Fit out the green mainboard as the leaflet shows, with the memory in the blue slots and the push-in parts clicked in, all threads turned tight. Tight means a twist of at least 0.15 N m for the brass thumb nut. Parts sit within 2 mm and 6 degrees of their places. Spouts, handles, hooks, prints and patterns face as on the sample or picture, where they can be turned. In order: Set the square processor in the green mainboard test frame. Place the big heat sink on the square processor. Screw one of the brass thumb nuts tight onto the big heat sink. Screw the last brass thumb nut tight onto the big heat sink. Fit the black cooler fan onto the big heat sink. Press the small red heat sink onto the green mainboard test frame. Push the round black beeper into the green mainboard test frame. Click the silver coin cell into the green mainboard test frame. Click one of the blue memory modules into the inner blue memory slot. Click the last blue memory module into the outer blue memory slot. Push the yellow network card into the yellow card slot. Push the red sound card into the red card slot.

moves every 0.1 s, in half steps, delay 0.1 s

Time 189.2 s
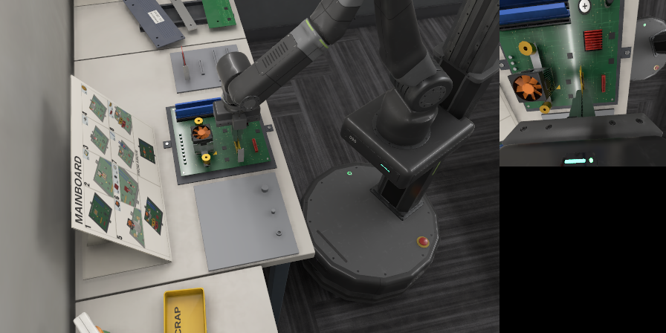C555 R492741449500600500598500521000e557617454

R502534500
R502540500
R502542500
hold
hold
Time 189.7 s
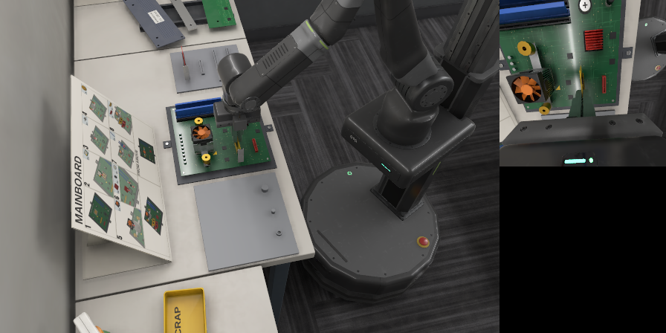C555 R492743449499600500598501521001e556617454

hold
R502522498
R502510498
R502504500500498500500
R502500500
R502498500
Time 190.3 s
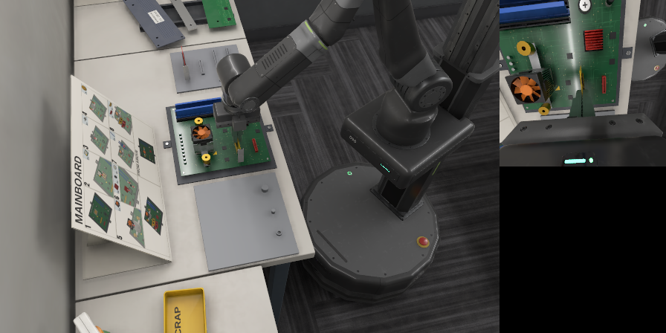C555 R492743449500600500598500522000e556618454

R502496500
hold
hold
R502496498500500500513
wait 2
R502496500
hold
